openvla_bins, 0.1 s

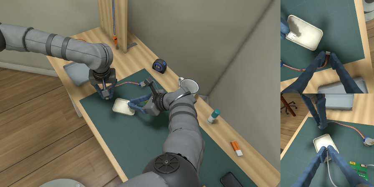R -33 45 779, -68 8 73, 49 -69 53, 2. L -151 5 815, -4 52 85, -100 5 -8, 13. Camera 1496, 7 -58 -81

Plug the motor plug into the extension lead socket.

127 129 129 129 127 130 0 131 128 126 125 122 113 20
